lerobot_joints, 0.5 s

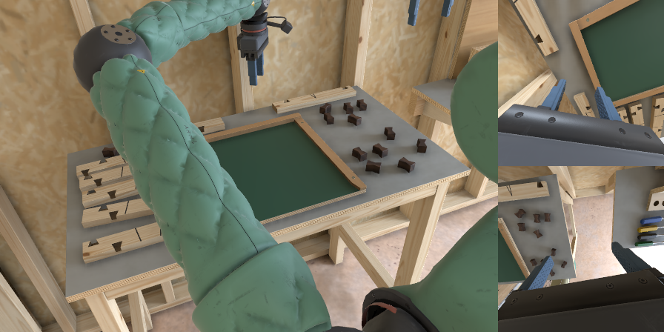R joints 134 64 -119 92 -72 101 -155, 744 -544 277, 0 0 -100, 0 -100 0, 110. L joints 112 11 -108 71 -65 85 -77, 893 -89 164, -1 1 -100, -73 68 1, 55. Torso joints 526. Camera -42 360 641, 73 -32 -61, -44 -90 -6
{"right_j1.pos": 134.1, "right_j2.pos": 63.9, "right_j3.pos": -118.8, "right_j4.pos": 92.0, "right_j5.pos": -71.8, "right_j6.pos": 100.6, "right_j7.pos": -154.9, "right_grip.pos": 100, "left_j1.pos": 112.2, "left_j2.pos": 10.6, "left_j3.pos": -108.0, "left_j4.pos": 70.8, "left_j5.pos": -65.1, "left_j6.pos": 85.0, "left_j7.pos": -77.1, "left_grip.pos": 50, "t1.pos": 525.6}

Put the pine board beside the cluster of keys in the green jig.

{"right_j1.pos": 134.2, "right_j2.pos": 63.9, "right_j3.pos": -118.8, "right_j4.pos": 92.1, "right_j5.pos": -71.8, "right_j6.pos": 100.6, "right_j7.pos": -154.8, "right_grip.pos": 100, "left_j1.pos": 107.7, "left_j2.pos": -4.4, "left_j3.pos": -110.6, "left_j4.pos": 54.5, "left_j5.pos": -63.4, "left_j6.pos": 82.9, "left_j7.pos": -57.8, "left_grip.pos": 50, "t1.pos": 525.8}
